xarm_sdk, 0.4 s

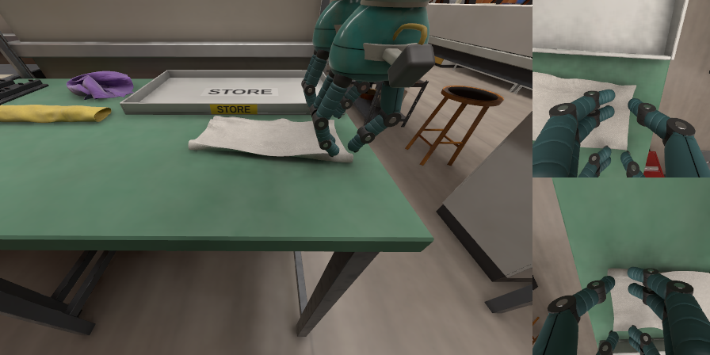R 427 -113 35, 5 0 -100, 2 100 0, 15, tips 0 -16 146, 12 16 146, -12 16 147. L 532 -116 37, -4 -1 -100, 0 -100 1, 16, tips 0 17 146, 12 -16 147, -12 -16 146. Base. Head 0 43. Camera 191 -1 183, 73 0 -68, 0 -100 0
right.set_servo_cartesian([426.7, -112.8, 34.7, 180.0, 2.9, 178.7])
right.set_gripper_position(103)
right.move_thumb(0.0, -16.5, 145.6)
right.move_index(11.5, 15.8, 146.5)
right.move_middle(-11.5, 15.9, 146.6)
left.set_servo_cartesian([531.7, -116.3, 37.3, 179.5, 2.0, -0.1])
left.set_gripper_position(107)
left.move_thumb(0.0, 17.2, 145.8)
left.move_index(11.5, -15.7, 146.6)
left.move_middle(-11.5, -15.8, 146.5)
base.move(0.0, 0.0, 0.0)
head.move(-0.1, 42.9)

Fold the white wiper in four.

right.set_servo_cartesian([426.6, -112.8, 31.9, 179.8, 3.0, 177.6])
right.move_thumb(0.0, -16.8, 145.7)
right.move_index(11.5, 15.9, 146.7)
right.move_middle(-11.5, 15.6, 146.8)
left.set_servo_cartesian([531.6, -116.9, 35.7, 179.5, 1.7, -0.9])
left.move_thumb(0.0, 17.4, 145.9)
left.move_index(11.5, -16.0, 146.7)
left.move_middle(-11.5, -15.5, 146.2)
base.move(0.0, 0.1, 0.0)
